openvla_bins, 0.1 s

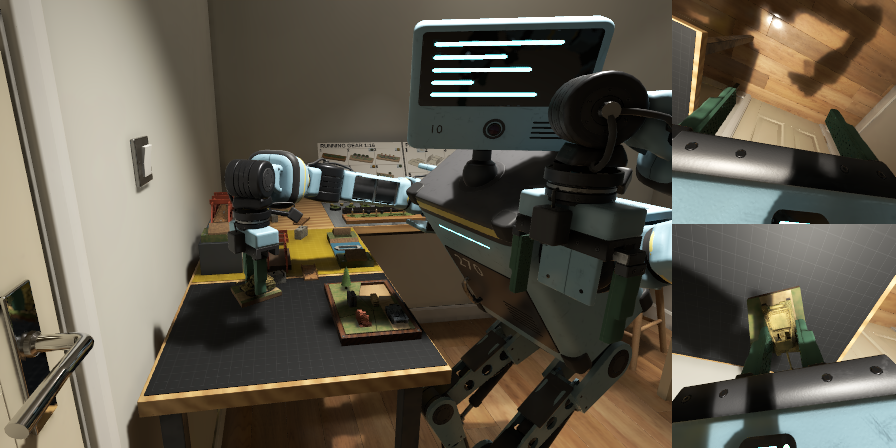R -157 118 796, -1 96 27, 62 22 -76, 29. L 251 89 456, 0 96 28, 36 26 -89, 110. Base. Camera 442, 0 -96 -28

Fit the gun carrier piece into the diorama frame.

143 123 136 129 114 124 44 128 128 128 128 128 128 255 128 128 128
